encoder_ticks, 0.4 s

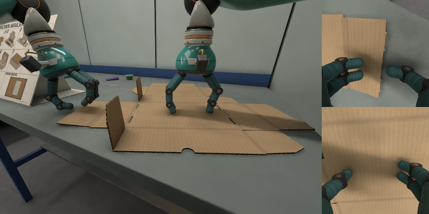R joints 100 41 -75 86 88 -86 -24, 523 -53 18, 1 1 -100, -2 100 1, 79, tips 0 -50 145, 12 47 146, -12 46 146. L joints 69 65 -41 94 92 -89 -48, 512 244 16, -4 -28 -96, -4 96 -28, 34, tips 0 25 129, 12 -26 130, -12 -27 131. Torso joints 436. Base. Head 4 22. Camera 195 6 151, 92 6 -38, 6 -100 0
3188,2514,1197,3030,3054,1073,1772,79,0,-50,145,12,47,146,-12,46,146,2832,2789,1577,3113,3095,1040,1502,34,0,25,129,12,-26,130,-12,-27,131,436,0,0,2048,2088,2300

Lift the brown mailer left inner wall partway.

3176,2513,1192,3028,3049,1086,1768,78,0,-48,146,12,47,146,-12,47,146,2824,2790,1583,3105,3102,1051,1488,37,0,27,130,12,-26,131,-12,-27,131,435,0,0,2048,2087,2299
